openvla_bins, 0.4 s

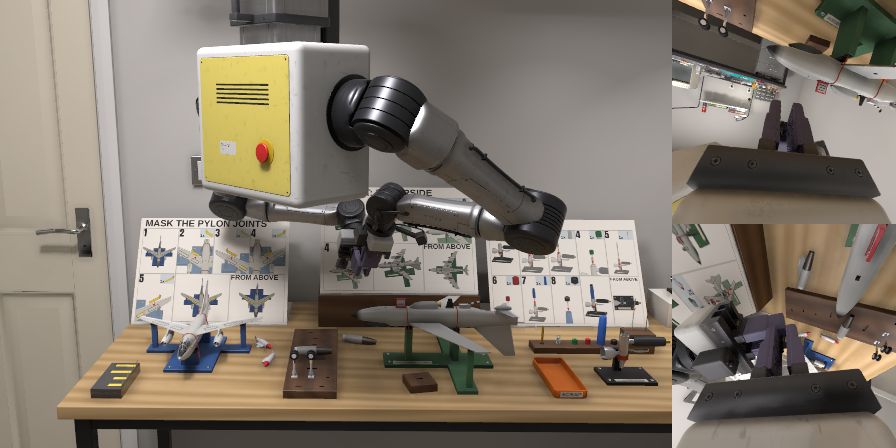R 79 84 1546, -19 75 64, 13 66 -74, 10. L 64 105 1574, 13 72 -68, 97 4 24, 12. Base. Camera 643, 0 -98 -21

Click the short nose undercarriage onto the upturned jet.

128 128 128 128 128 128 0 128 128 128 126 128 128 73 128 128 128
